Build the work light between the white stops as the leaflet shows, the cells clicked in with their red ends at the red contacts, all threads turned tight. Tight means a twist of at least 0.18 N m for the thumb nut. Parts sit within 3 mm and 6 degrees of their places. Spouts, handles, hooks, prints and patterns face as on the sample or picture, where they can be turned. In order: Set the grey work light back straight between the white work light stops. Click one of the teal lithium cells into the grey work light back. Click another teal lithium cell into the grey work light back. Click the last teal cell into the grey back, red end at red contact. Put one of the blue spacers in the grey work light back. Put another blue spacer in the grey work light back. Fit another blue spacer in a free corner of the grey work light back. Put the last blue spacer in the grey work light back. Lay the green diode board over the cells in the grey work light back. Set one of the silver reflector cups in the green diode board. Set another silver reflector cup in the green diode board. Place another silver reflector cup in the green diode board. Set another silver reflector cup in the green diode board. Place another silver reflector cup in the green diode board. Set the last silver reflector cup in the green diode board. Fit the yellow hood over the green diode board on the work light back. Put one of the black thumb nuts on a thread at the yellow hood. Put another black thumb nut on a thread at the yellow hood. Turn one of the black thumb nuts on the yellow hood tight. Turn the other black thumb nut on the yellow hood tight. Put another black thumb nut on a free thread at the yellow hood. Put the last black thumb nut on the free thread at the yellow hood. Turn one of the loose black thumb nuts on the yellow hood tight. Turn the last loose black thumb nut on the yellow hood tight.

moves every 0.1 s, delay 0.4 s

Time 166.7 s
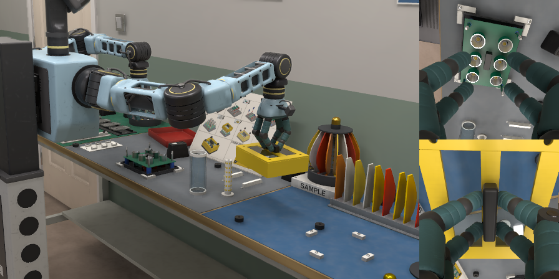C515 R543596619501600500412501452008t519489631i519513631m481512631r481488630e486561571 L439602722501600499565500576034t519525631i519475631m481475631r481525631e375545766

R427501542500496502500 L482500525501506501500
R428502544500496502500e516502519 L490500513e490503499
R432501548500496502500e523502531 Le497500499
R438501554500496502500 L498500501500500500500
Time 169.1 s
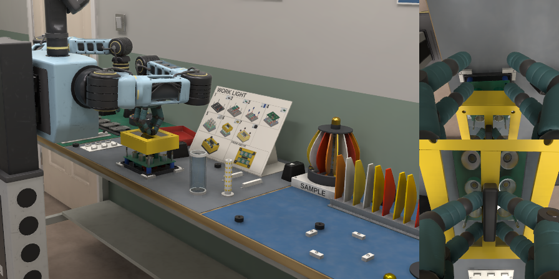C515 R450612711501600500424500435008t519489631i519513631m481512631r481488630e491565647 L420601748500600500579500561034t519525631i519475631m481475631r481525631e347551770

R500500498 L501499498
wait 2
R500499498 L500499498
R500499498
hold
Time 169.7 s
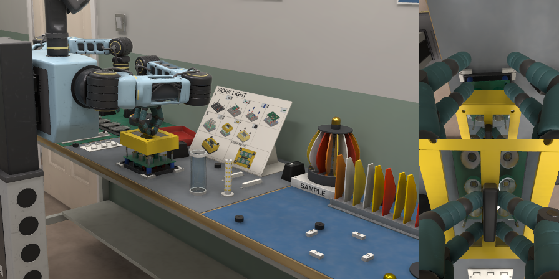C515 R450612711500600500424500435008t519489631i519513631m481512631r481488630e491565647 L420601748500600500579500561034t519525631i519475631m481475631r481525631e347551770

hold
R500501498499499500500t500520490i500468481m500471483r500528484
R500504497499498501500t500528482i500458467m500459469r500540471
R500508497t500529482i500457466m500459468r500540470
R500512497500498501500t500529482
R500516498i500457466
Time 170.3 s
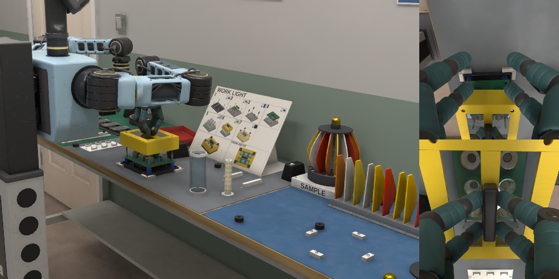C515 R450612711500600500424500435008t519489631i519513631m481512631r481488630e491565647 L421601748500600500579500561034t519525631i519475631m481475631r481525631e348551770

R500520498i500457465r500540469
R500520498
R500519498
R500515498
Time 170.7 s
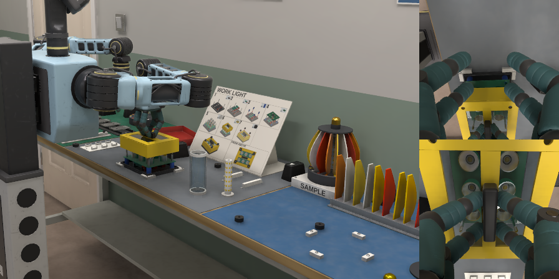C515 R450615710499600499426499433007t519490630i519513631m481512631r481489630e491566647 L421601748500600500579500561034t519525631i519475631m481475631r481525631e348551770

R500511499
hold
hold
hold
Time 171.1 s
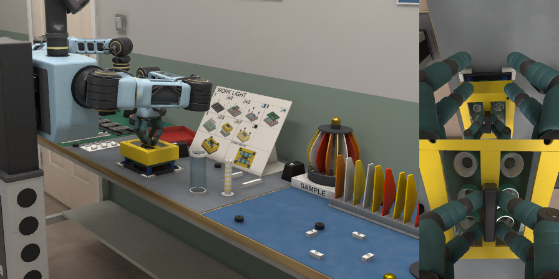C515 R450622710499600499426499433007t519490630i519513631m481512631r481489630e491569646 L421601748500600500579500561034t519525631i519475631m481475631r481525631e348551770

hold
hold
hold
R500501498501501500500
R500502498
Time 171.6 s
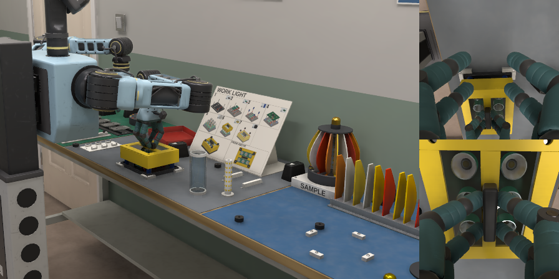C515 R450624710499600499426499433007t519490630i519513631m481512631r481489630e491570646 L421601748500600500579500561034t519525631i519475631m481475631r481525631e348551770

R500504498
R500505499
R500506499
R500507499
R500507499
R499507498
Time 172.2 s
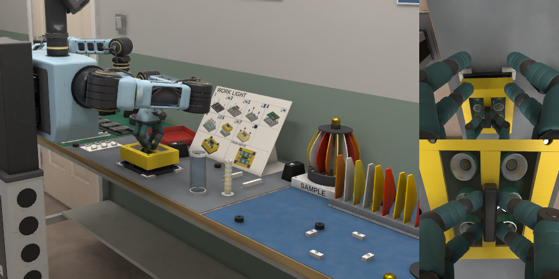C515 R450625710499600500425499433007t519490630i519513631m481512631r481489630e491571646 L421601748500600500579500561034t519525631i519475631m481475631r481525631e348551770

R499505498
hold
R500499499
hold
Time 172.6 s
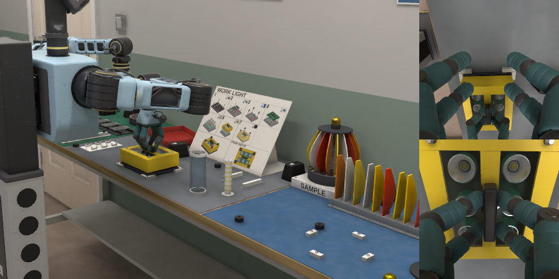C515 R450628710499600500425499433007t519490630i519513631m481512631r481489630e491572646 L421601748500600500579500561034t519525631i519475631m481475631r481525631e348551770

hold
hold
hold
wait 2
R501499500499499500500
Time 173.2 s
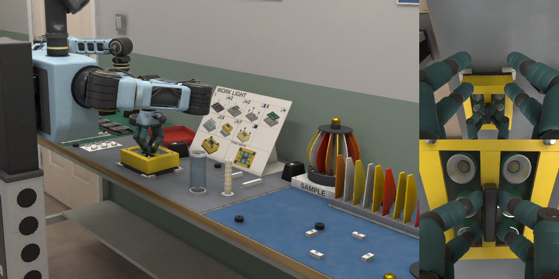C515 R450628710499600500425500433007t519490630i519513631m481512631r481489630e491572646 L421601748500600500579500561034t519525631i519475631m481475631r481525631e348551770

R500499500
R499499500
R498500499
hold
R498500497t499528482m500459467
hold
